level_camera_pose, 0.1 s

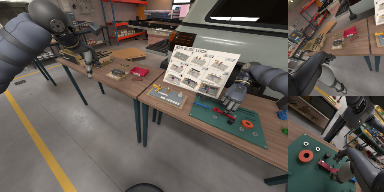R 464 402 352, -3 100 -3, -68 -4 -73, 41, tips 15 19 124, 24 75 126, 6 75 125, -10 40 66, -21 39 60. L -235 205 426, 0 100 0, 6 0 -100, 96, tips 15 12 123, 21 -106 124, 4 -106 125, -13 -107 122, -28 -104 102. Base. Camera 454, 0 66 76, 100 0 0
R616600338497600497432496427041t500500500i500500500m500500500r500500500l500500500 L441551356500600500506500400096t500500500i500500500m500500500r500500500l500500500 B500500500

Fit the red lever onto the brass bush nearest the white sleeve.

R616605338497600497432496427030t500505500i499493499m500495500r500500499
